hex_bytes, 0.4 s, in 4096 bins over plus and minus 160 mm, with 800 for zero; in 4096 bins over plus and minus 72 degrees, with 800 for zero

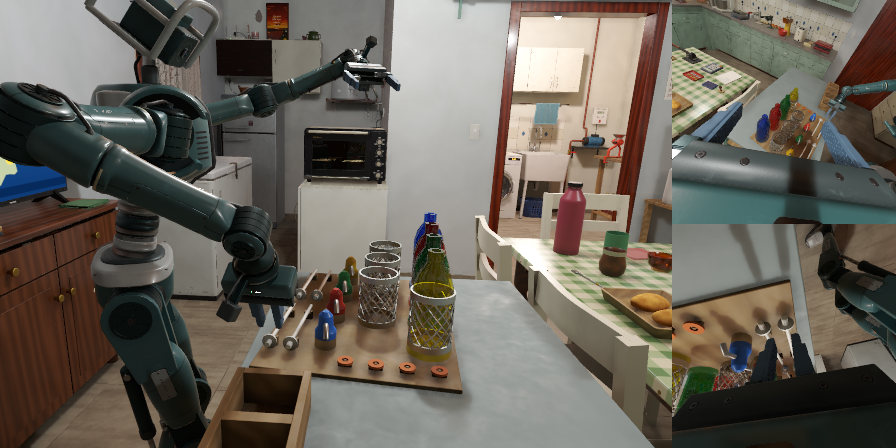R -106 346 729, 7 87 50, -99 0 15, 22. L 108 -79 1282, 30 37 -88, -95 0 -32, 110. Base. Camera 421, 1 23 97, 100 -2 0

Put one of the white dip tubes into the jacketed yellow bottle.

81B81D8038037F980ACDD800800800800800800000800800800
